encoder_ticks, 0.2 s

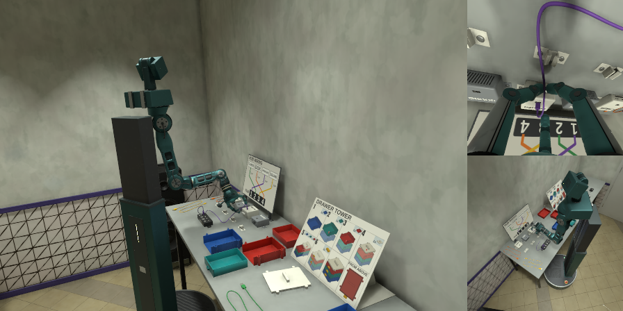R joints 40 1 96 -31 -81 -75, 356 -274 57, 40 -13 -91, 69 69 21, 43, tips 0 -10 153, 9 5 152, -58 34 152. Torso joints 792. Base. Camera -1131 -1317 825, 80 56 -23, 56 -82 -6
2505,2054,3142,1701,1123,1198,43,0,-10,153,9,5,152,-58,34,152,792,0,0,2048

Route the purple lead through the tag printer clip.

2495,2019,3217,1690,1064,1254,42,0,-10,153,9,5,152,-58,33,152,792,0,0,2048
